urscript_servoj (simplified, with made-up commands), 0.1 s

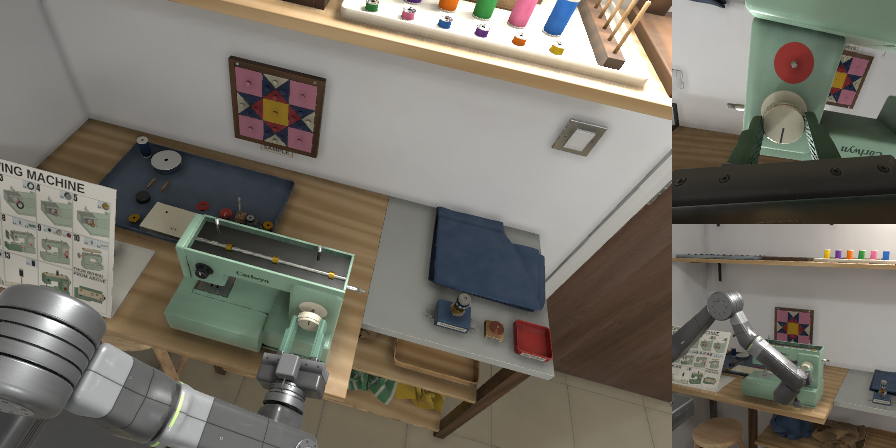R joints 86 60 65 93 86 -141, 329 -578 178, 100 -1 1, 1 96 -27, 44. Torso joints 441. Base. Camera -12 -621 892, 64 5 -77, 22 -97 12
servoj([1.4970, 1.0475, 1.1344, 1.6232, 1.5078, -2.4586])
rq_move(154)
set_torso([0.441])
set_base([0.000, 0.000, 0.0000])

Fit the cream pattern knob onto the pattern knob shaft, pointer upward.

servoj([1.4910, 1.0478, 1.1310, 1.6269, 1.5028, -2.4554])
rq_move(177)
set_base([0.000, 0.000, -0.0001])
